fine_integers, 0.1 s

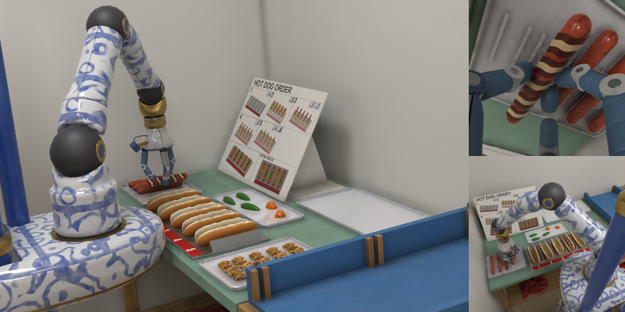R 375 396 47, 1 -1 -100, 4 100 -1, 18, tips 0 -21 145, 11 10 143, -10 9 142. Base. Camera -300 -1544 609, 41 88 -24, 89 -44 -9
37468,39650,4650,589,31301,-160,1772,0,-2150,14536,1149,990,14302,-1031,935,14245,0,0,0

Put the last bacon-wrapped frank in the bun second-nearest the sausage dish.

37357,38090,7122,580,31316,-183,301,0,-1052,14130,555,311,13910,-545,354,13955,-3,20,2
